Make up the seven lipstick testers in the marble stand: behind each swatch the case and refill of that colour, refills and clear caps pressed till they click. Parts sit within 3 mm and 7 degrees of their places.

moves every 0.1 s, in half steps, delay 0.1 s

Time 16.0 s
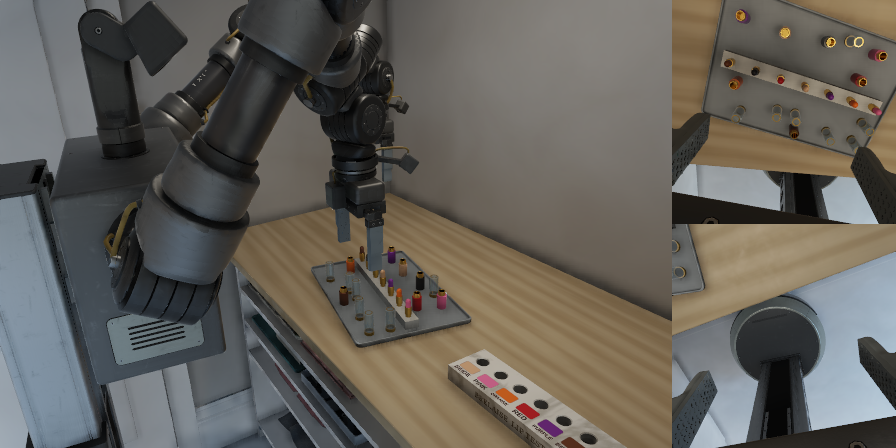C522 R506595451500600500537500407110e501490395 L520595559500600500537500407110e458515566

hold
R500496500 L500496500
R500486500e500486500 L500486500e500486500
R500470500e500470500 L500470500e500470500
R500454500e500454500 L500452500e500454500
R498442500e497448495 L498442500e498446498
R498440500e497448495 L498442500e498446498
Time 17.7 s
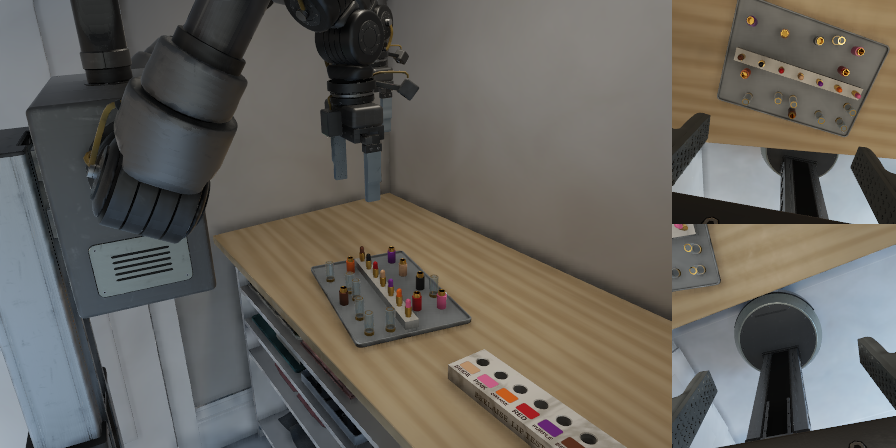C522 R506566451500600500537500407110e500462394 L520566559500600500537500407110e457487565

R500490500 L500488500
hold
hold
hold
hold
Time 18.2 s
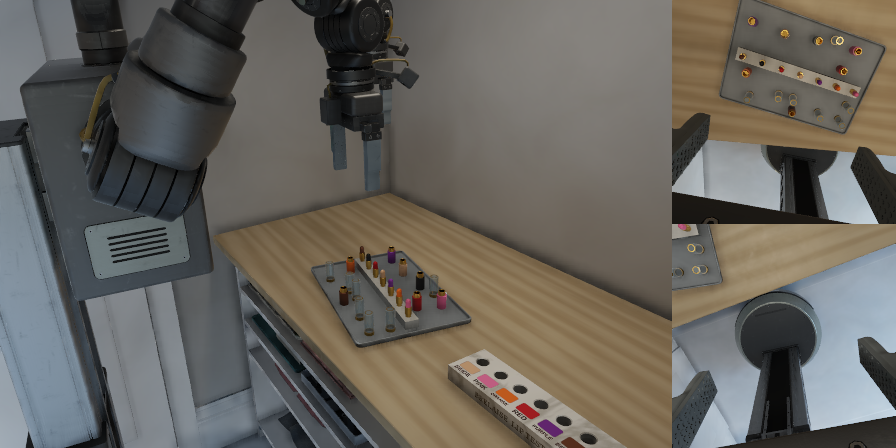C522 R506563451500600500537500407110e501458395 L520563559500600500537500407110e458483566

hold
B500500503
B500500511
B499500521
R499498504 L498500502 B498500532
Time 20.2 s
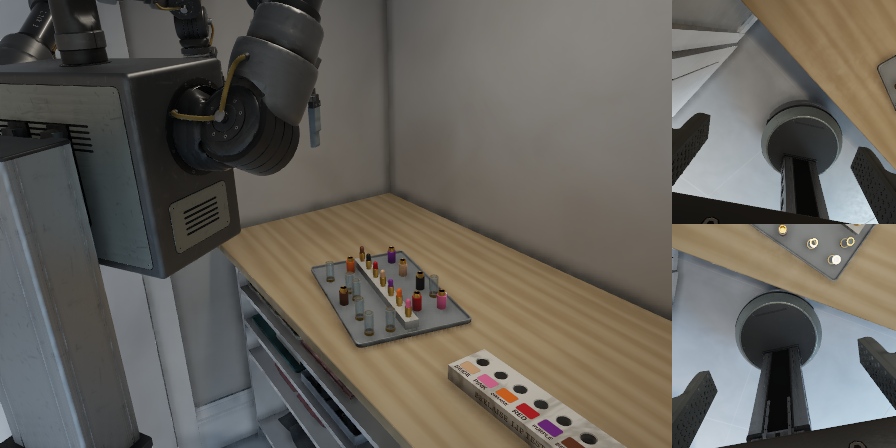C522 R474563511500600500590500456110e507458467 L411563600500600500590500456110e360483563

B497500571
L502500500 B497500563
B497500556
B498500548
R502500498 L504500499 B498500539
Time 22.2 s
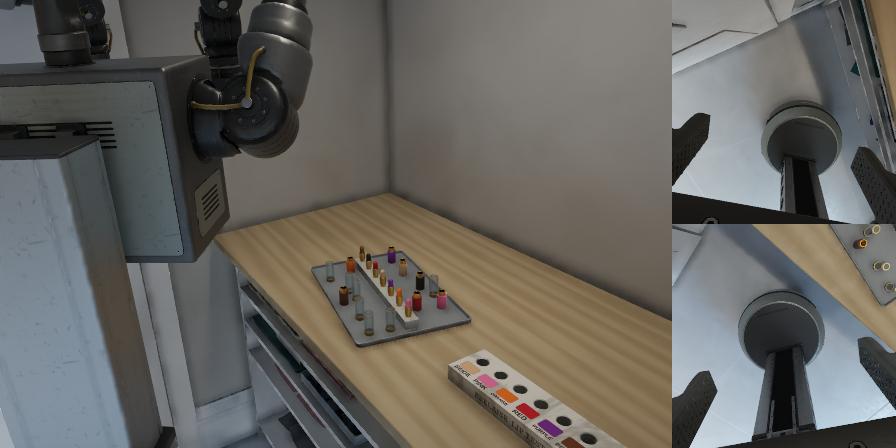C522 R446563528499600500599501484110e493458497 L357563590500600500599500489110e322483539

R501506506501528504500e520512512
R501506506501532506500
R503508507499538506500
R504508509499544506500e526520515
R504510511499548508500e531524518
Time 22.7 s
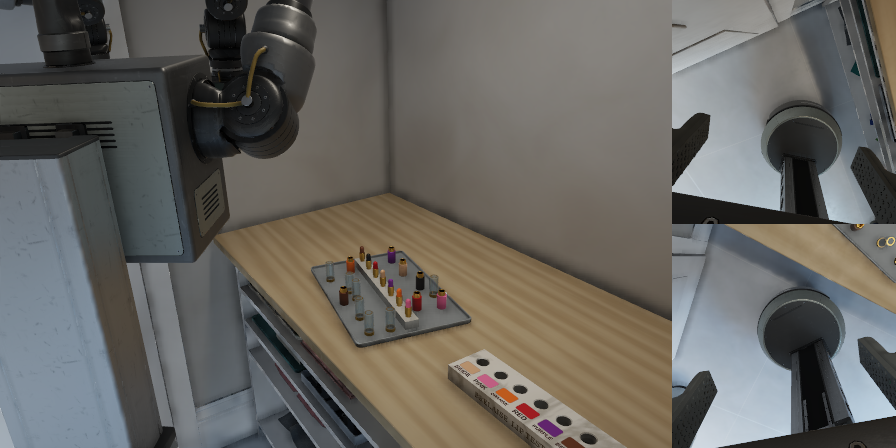C522 R447565529496600500591504460110e497460500 L357563590500600500599500489110e322483539

R504510511499554508500e535526519
R504512513498558510500e533526518
R506514513496562509500e535528519
R508514514496566509500e537532519
R510516514494570509500e539534519
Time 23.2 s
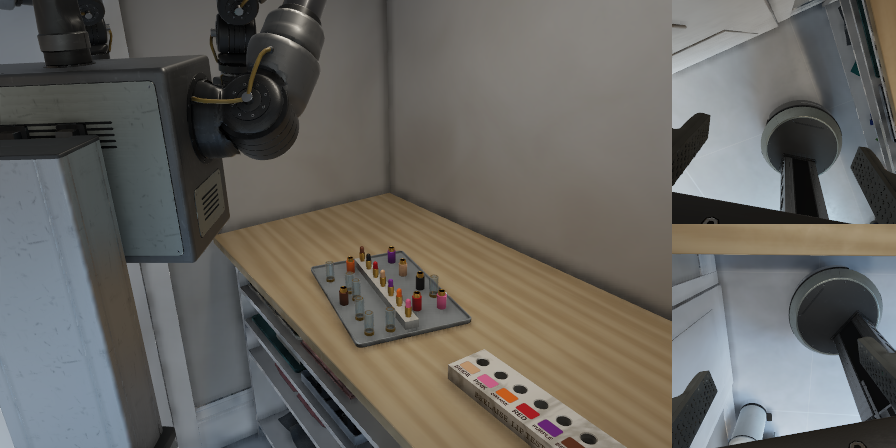C522 R448567532489599502564509423110e505466504 L357563590500600500599500489110e322483539

R512516514494576511500e542538518
R513520517492580511500e543540518
R515520517490582512500e544542516
R517522517488586512500e544544514
R520522516487590514500e547548512
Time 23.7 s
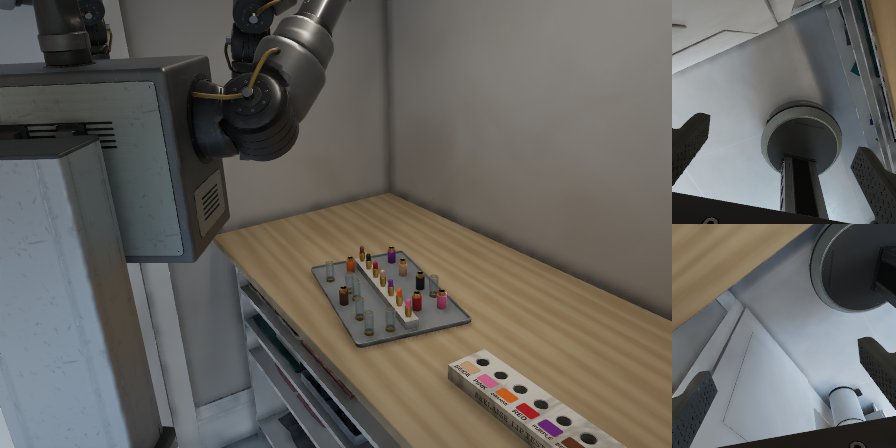C522 R451572536482598505506506400110e514475508 L357563590500600500599500489110e322483539

R521524516485594514500e547552511
R525526517485594514500e547552509
R527528517483598513500e546554506
R530528516481600513500e546554504
R532530514479602513500e546556502
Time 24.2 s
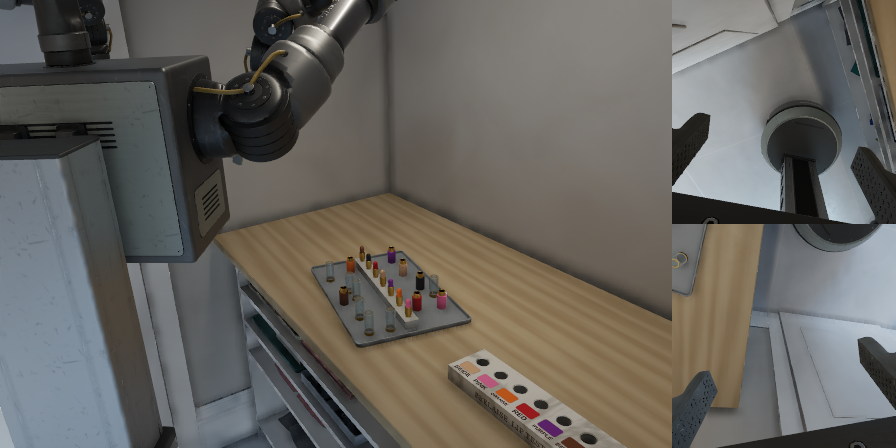C522 R456578540477597508435491424110e525487510 L357563590500600500599500489110e322483539

R534532512481604515500e547556498
R539534511479604515500e546558494
R543534510479606515500e547558490
R543536508477604514500e543558489
R546536506479606515500e541556485
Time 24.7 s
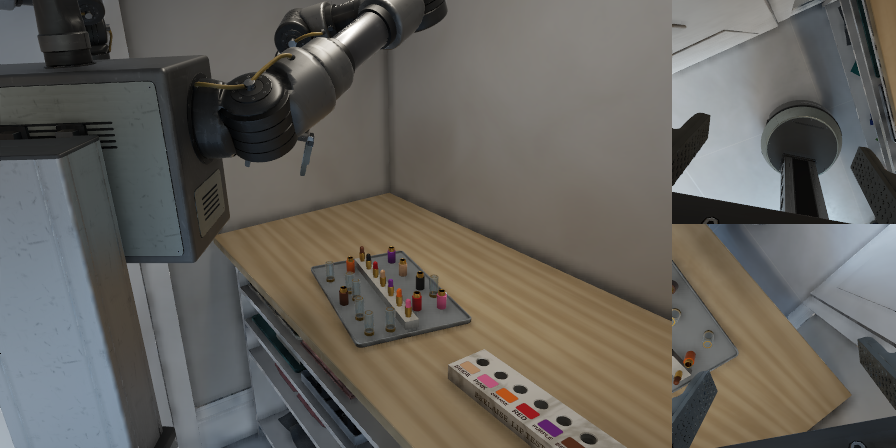C522 R465585543474596513403474500110e536500510 L357563590500600500599500489110e322483539

R548538505477604514500e540556483
R551538501477606512500e538554480
R551540499477604512500e538552479
R554540495479602513500e533550475
R554538494481600513500e534548472
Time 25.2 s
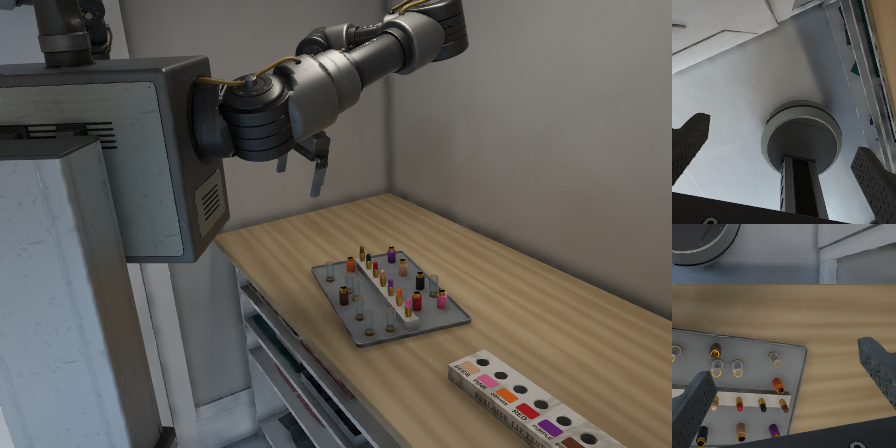C522 R476594543476596517441472576110e545513506 L357563590500600500599500489110e322483539

R555538490482598511500e532546471
R555538488482598511500e528542470
R555536486482594511500e524538470
R556536484484594509500e526542468
R554534483486590508500
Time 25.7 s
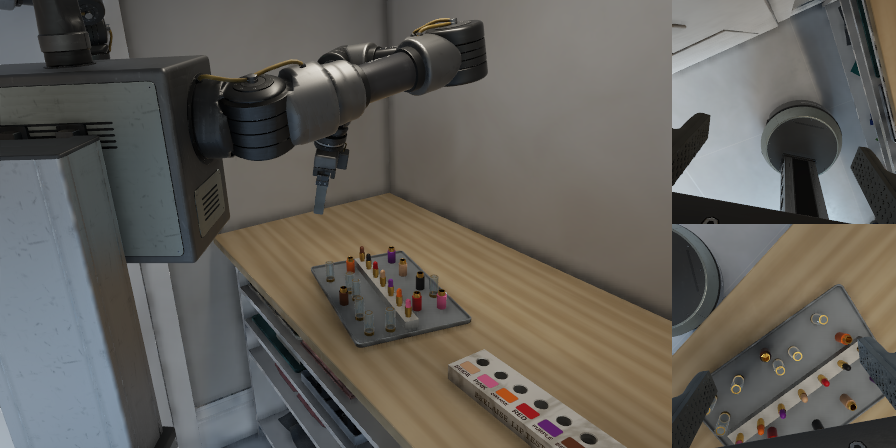C522 R489603541482596519516484597110e553524498 L357563590500600500599500489110e322483539

R555534479486586508500
R553530479489582506500
R551528477491578506500e519528465
R547526476491572504500e518530469
R547524478493568505500e516528466
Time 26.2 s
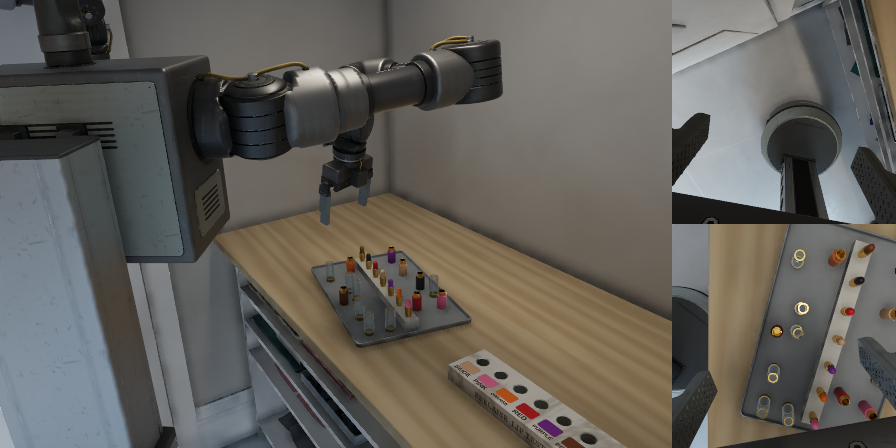C522 R502611536489597520574494567110e558531491 L357563590500600500599500489110e322483539

R545522478493566503500e513520474
R541522477495562503500e509520473
R536516478495556503500
R534518480496550501500
R532512481496544501500
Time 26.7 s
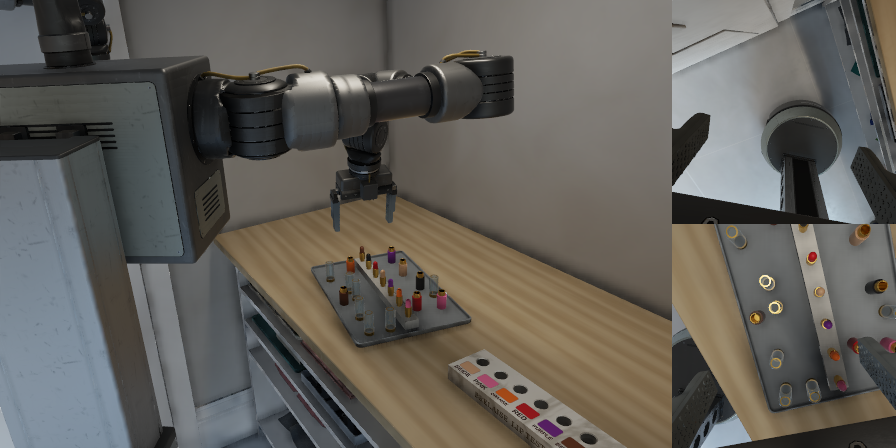C522 R512616531496598519597499523110e561536484 L357563590500600500599500489110e322483539

R528512483498538502500
R523510484498532500500
R519508487500528500500
R514506488500522500500
R512504492500516500500
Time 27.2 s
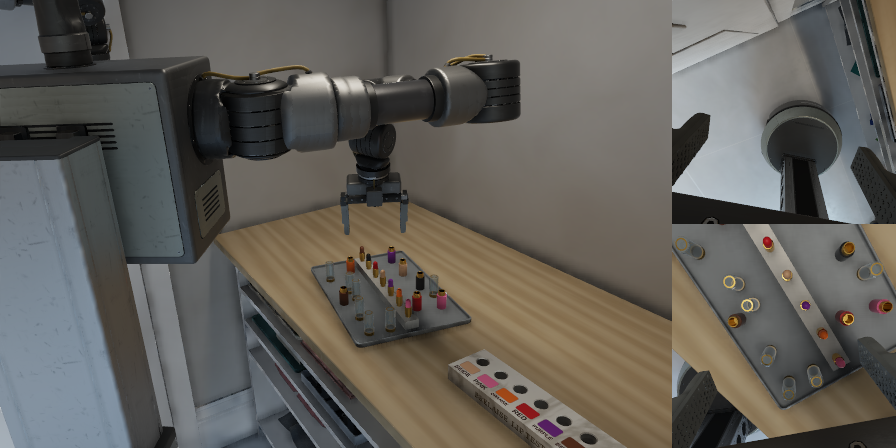C522 R517618527501598518600500494110e562538480 L357563590500600500599500489110e322483539

R507502495498510500500
R505500497
R502500498500502500500
R500500500
hold
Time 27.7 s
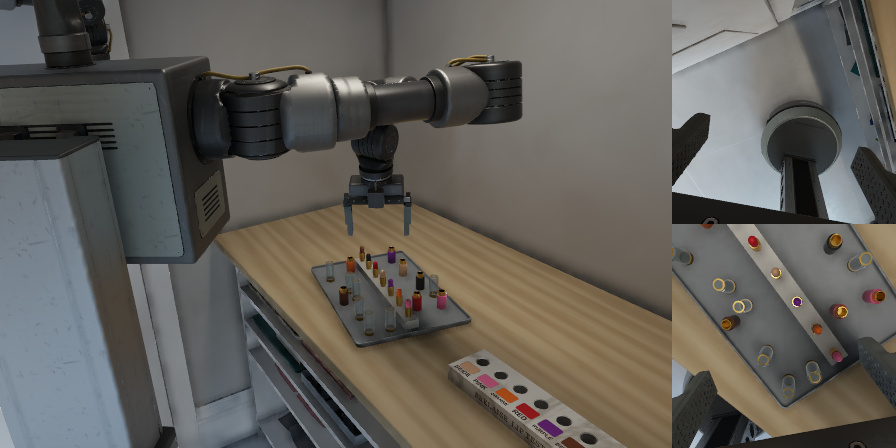C522 R519619526502598517599500488110e563538478 L357563590500600500599500489110e322483539

hold
R496512520500502500460
R494528542500502500460
R493546570500504500460e477510561
R490556588500504500460
R490562600500504500460
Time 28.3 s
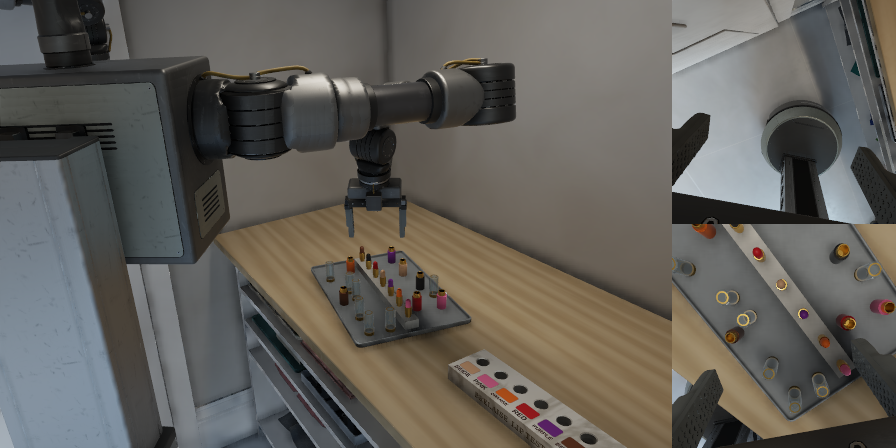C522 R518623533502599517599500487093e561540484 L357562590500600500599500489110e322483539

R488566599500504500460
R488566598502504500463
R489566596502504500500
R490566592502504500500
R491562584500504500500
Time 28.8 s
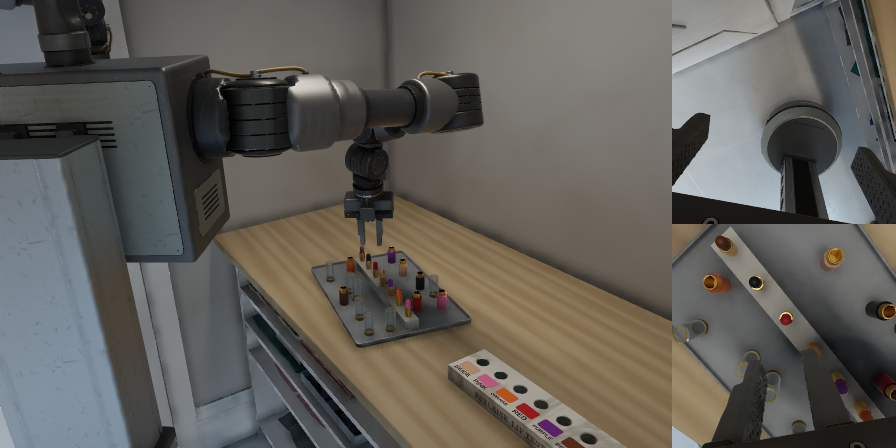C522 R516638555503599517599500483027e551547502 L357563590500600500599500489110e322483539

R492550566502506498500
R493536548
R495520526
hold
hold
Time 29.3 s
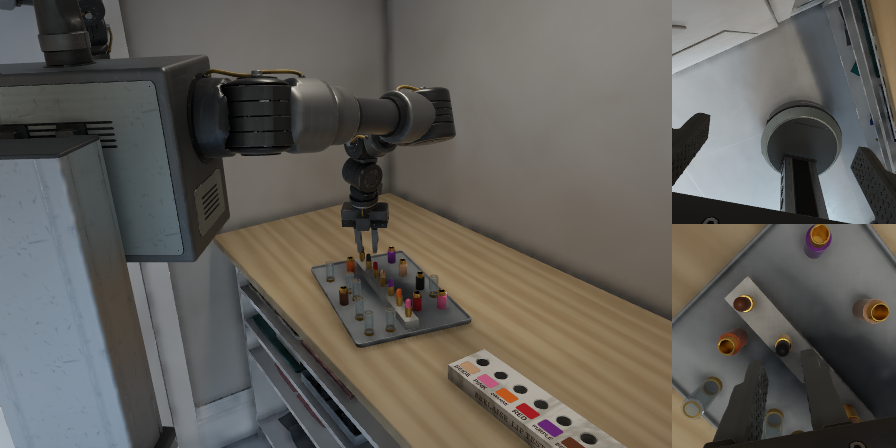C522 R514649570504598517598500480027e542554512 L357563590500600500599500489110e322483539

hold
hold
R503510507
R504522511
R503536509
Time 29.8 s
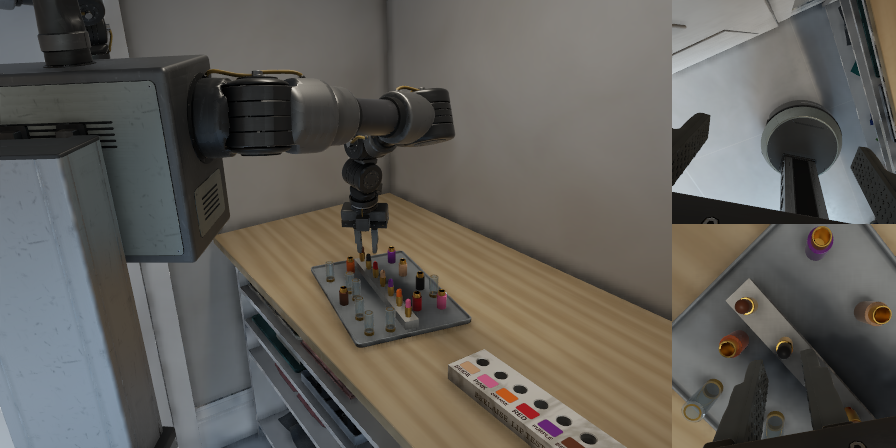C522 R514650570504598517598500480027e542554512 L357563590500600500599500489110e322483539

R501540504
R500536500
R500528500
R500516500
R500510500
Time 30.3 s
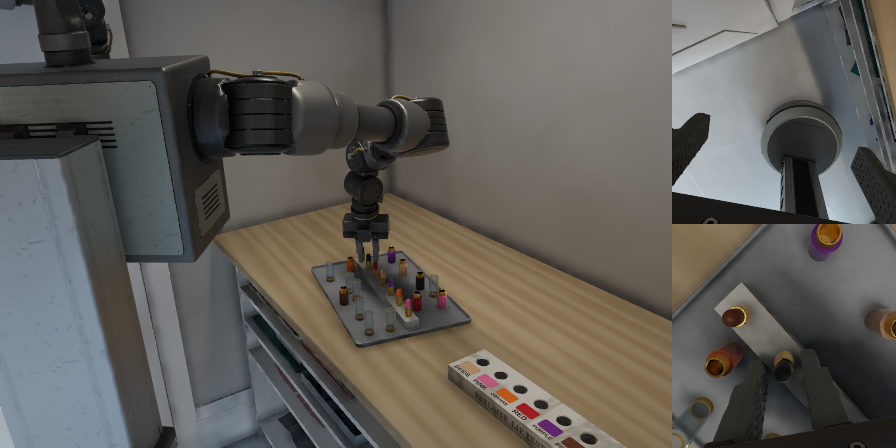C522 R515658571504598517598500480027e539559513 L357563590500600500599500489110e322483539

hold
hold
hold
R500498500500500500473
hold
hold
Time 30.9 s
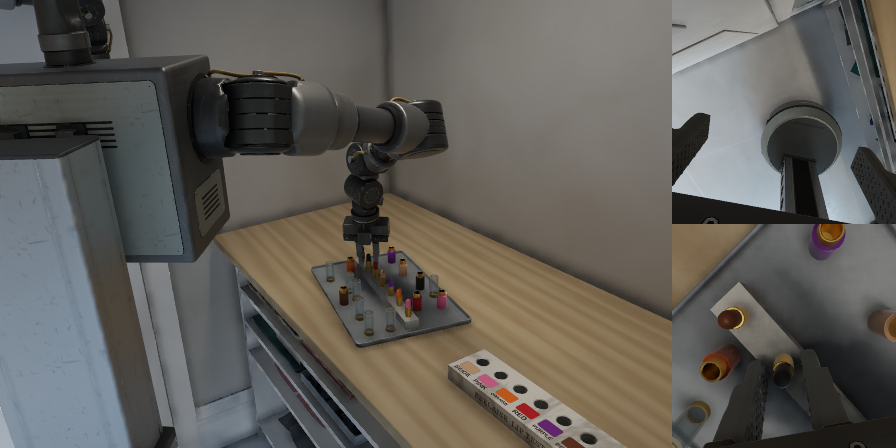C522 R515659571504598517598500480027e539560513 L357563590500600500599500489110e322483539

hold
hold
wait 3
R500478500
R500452498500502500500
R505420495500504500500
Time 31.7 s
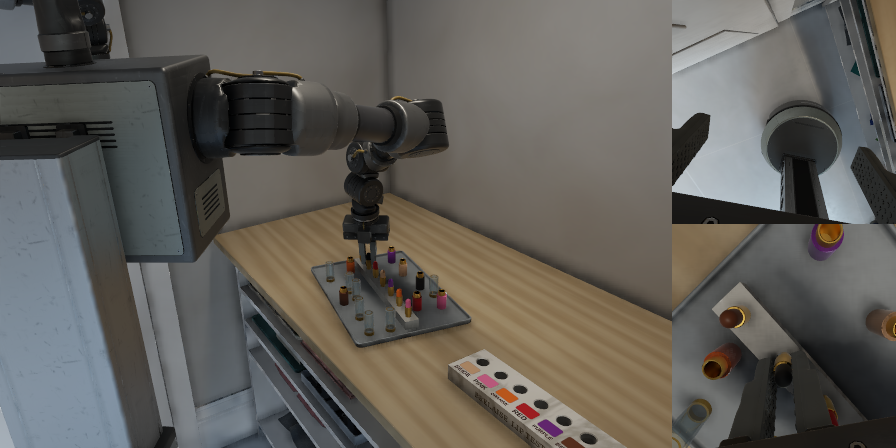C522 R515657572504598517598500480014e539560513 L357563590500600500599500489110e322483539

R517408487498508500500e527444485
R544426469498510500500e541454463
R572460452500512502500e551468444
R591494437500512502500
R595510436500510500500
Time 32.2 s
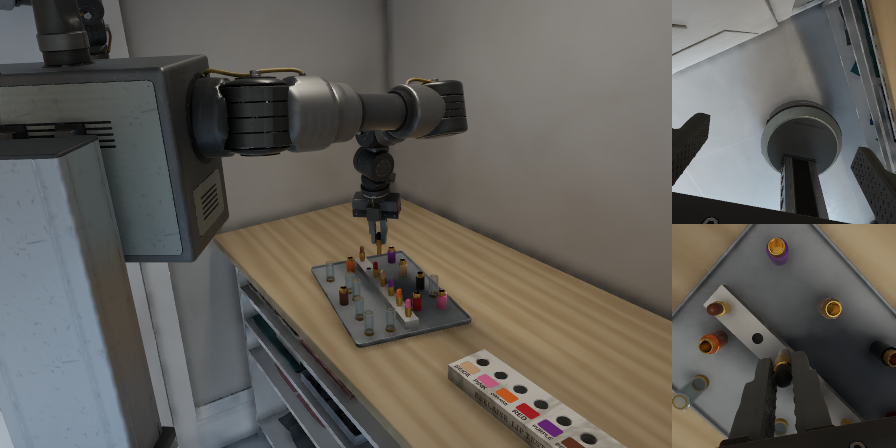C522 R524642565505598517596500473014e547550507 L357563590500600500599500489110e322483539

R591518437500510500500
R581516444500510500500
R565512455500512500500
R546506468500510500500
R526504482
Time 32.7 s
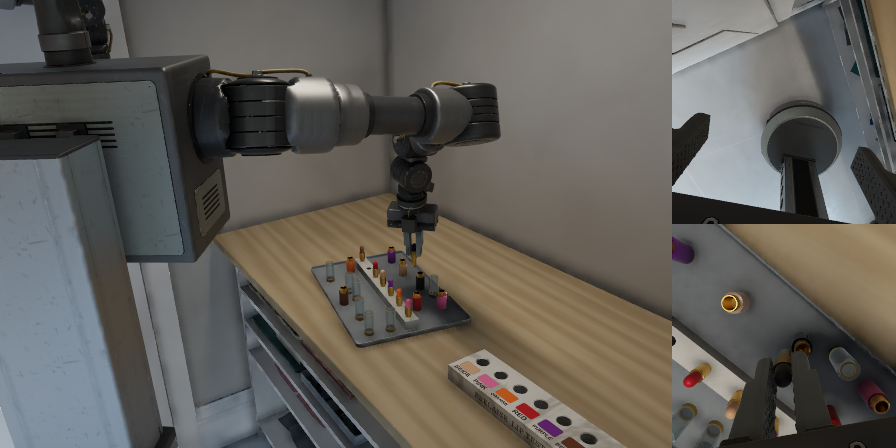C522 R543645552506598516593500465014e557550490 L357563590500600500599500489110e322483539

hold
hold
hold
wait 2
R500504500
R500510500
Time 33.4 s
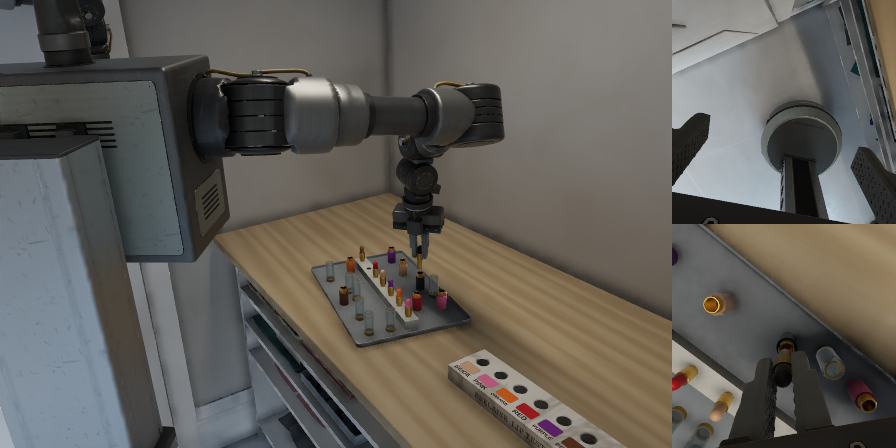C522 R545645551506598516593500463014e558550488 L357563590500600500599500489110e322483539

R500518498
R500520500
R500526500
R500530500
R500530498
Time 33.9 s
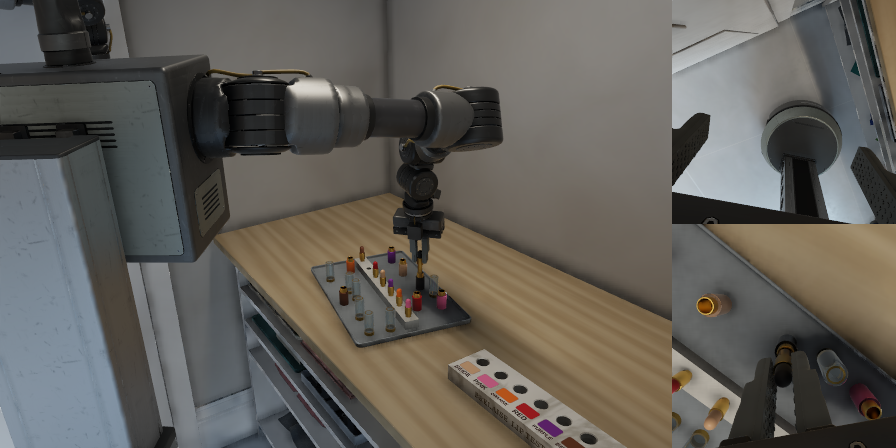C522 R545649551506598516593500463014e558551488 L357563590500600500599500489110e322483539

R500526500
R500524500
R500524500
R500524498e494508511
R500528498
